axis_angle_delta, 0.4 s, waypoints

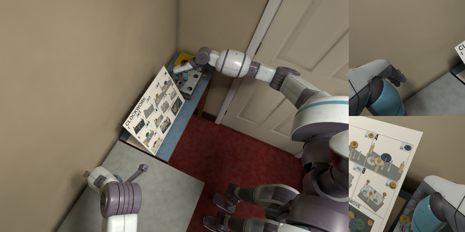R 678 -450 891, -4 32 -95, 98 19 2, 6, tips 21 38 153, 24 75 155, 9 54 83. L 596 249 1149, 0 0 -100, -100 0 0, 119, tips 21 14 152, 30 -130 154, 6 -130 154. Base. Camera 347 257 1897, 21 -43 -88, -88 -47 2

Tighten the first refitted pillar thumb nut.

right position: -0.2 0.0 0.0; rotation: 0.00 0.01 -1.00 22.3; gripper: 0.0; thumb: 0.2 1.8 -0.5; index: 0.3 -1.9 -0.7; middle: 0.0 0.1 -0.4
left position: 0.0 0.0 0.0; thumb: 0.0 0.0 0.0; index: 0.0 0.0 0.0; middle: 0.0 0.0 0.0
base: 0.0 0.0 0.0
